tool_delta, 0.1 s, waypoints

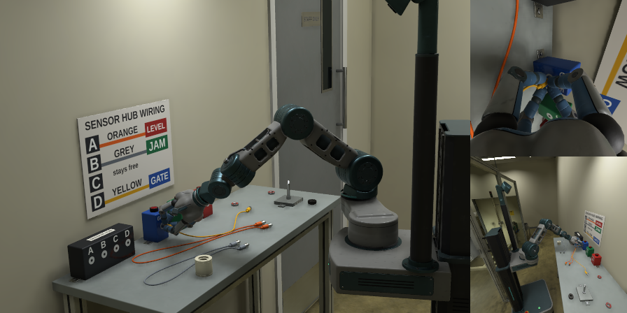R -238 619 1804, -68 59 43, 2 -57 82, 9, tips 0 -19 156, 10 0 151, 0 9 151, -19 0 156. Base. Camera 683, -1 22 97, 100 4 0

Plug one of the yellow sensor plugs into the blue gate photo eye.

R499499499502499500503t500499500i501500499m500501499r499500499 B500500500
